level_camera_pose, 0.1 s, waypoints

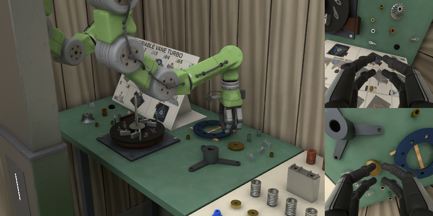R 219 704 1437, 3 100 -3, -23 3 97, 11, tips 18 -14 146, 18 14 147, -18 13 147, -18 -13 147. L -168 587 1755, 0 100 0, -77 0 64, 13, tips 18 14 147, 18 -15 147, -18 -14 146, -18 14 147. Base. Camera 773, -1 40 92, 100 3 0
R555676609503600497477503597011t500500500i500500500m500500500r500500500 L458647689500600500423500564013t500500500i500500500m500500500r500500500 B500500500

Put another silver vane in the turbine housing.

R555676609503600497477503597012t500499500i500501500 L458647688500600500423500564012 B541477500
